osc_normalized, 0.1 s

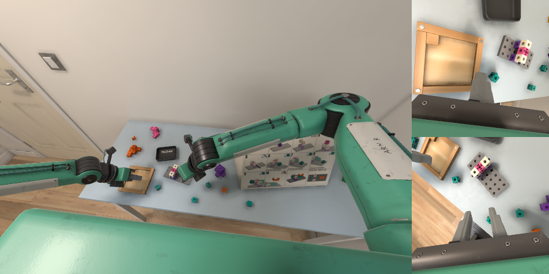R 377 111 938, 6 36 -93, 71 -68 -21, 32. L 380 342 856, 30 -39 -87, -5 -92 40, 0. Base. Head 6 50. Camera 131 11 1485, 64 7 -77, 11 -99 0

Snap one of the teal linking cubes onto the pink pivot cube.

[-0.057, -0.075, -0.088, 0.068, -0.101, 0.178, 0.42, 0.000, 0.000, 0.000, 0.000, 0.000, 0.000, 0.99, 0.000, 0.000, 0.000, 0.000, 0.000]
